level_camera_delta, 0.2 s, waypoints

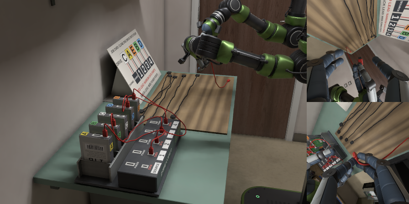R 200 424 1378, -33 92 -20, 70 38 61, 0, tips 0 -11 145, 12 7 147, -12 2 145. L 164 432 1327, 11 66 74, -65 -52 56, 69, tips 0 44 146, 12 -42 147, -12 -42 147. Base. Camera 690, -1 43 90, 100 2 0

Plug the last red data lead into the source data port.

R483503506509500490500t500508496i500491496m500496498 L500488477490505511486t500492500i500509500m500509500 B500500500
